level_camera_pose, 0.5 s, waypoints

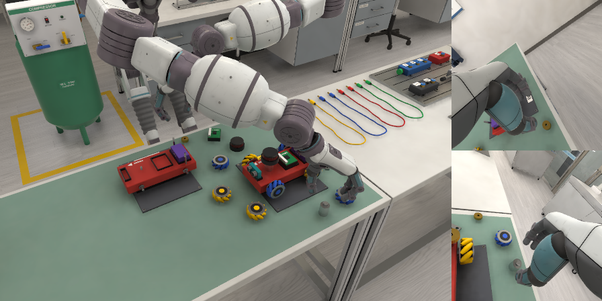R 268 687 653, 0 100 1, 99 0 -17, 61, tips 22 18 153, 33 99 154, 9 99 154. L -169 646 976, 0 100 0, 88 0 48, 50, tips 21 -23 153, 34 -93 155, 9 -94 155. Base. Camera 780, -1 64 77, 100 1 0
R567672413500600501599500483061t500500500i500500500m500500500 L458662494500600500588500548050t500500500i500500500m500500500 B500500500

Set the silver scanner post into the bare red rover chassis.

R567681413500600501599500483052t500505500i500494500m500494500 L458662494500600501588500548050t500501500m500500499
